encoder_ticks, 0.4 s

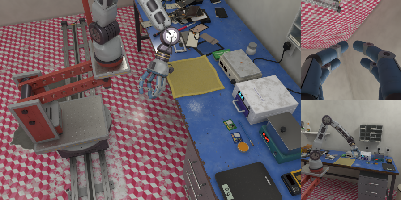R joints 56 15 120 -60 53 50, 437 -495 967, -49 -51 -71, 50 -83 25, 7, tips 18 -12 147, 18 12 147, -18 26 147, -18 -29 147. Torso joints 302. Base. Camera 288 -1199 1784, 13 63 -77, 97 -24 -3
2686,2218,3410,1369,2649,2615,7,18,-12,147,18,12,147,-18,26,147,-18,-29,147,302,0,0,2048

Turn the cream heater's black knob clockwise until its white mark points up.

2569,2264,3417,1240,2608,2394,7,18,-12,147,18,11,147,-18,26,147,-18,-30,147,302,0,0,2048
